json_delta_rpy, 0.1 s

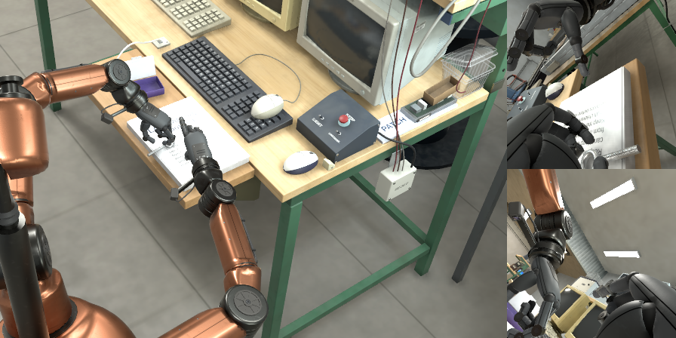R 523 338 116, 24 83 -51, 14 49 86, 59, tips 12 -9 104, 13 87 104, 5 37 67, -8 33 60. L 502 422 41, 6 -7 -100, -62 78 -9, 10, tips 15 -24 90, 15 -55 92, 6 -37 62, -8 -34 55. Camera -230 -808 1399, 46 54 -71, 80 -59 8

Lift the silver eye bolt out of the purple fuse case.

{"right": {"grip": 0.76, "ring": {"ring_x": 0.1, "ring_y": -0.1, "ring_z": -1.3}}}
